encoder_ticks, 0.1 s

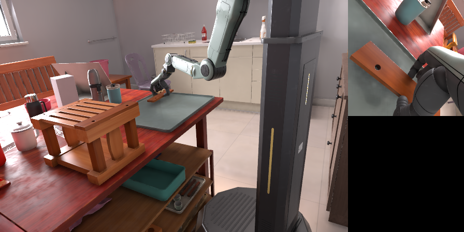R joints 13 18 82 9 -64 -32, 687 -109 35, 2 -18 -98, 97 24 -3, 28, tips 22 24 130, 22 89 132, 8 53 76, -13 51 68. Torso joints 651. Base. Camera -409 901 469, 66 -66 -36, -73 -68 -9
2200,2249,2977,2150,1324,1681,28,22,24,130,22,89,132,8,53,76,-13,51,68,651,0,0,2048

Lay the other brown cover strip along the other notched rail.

2202,2263,3015,2185,1231,1604,13,22,29,130,22,84,131,8,53,77,-13,51,68,651,0,0,2048
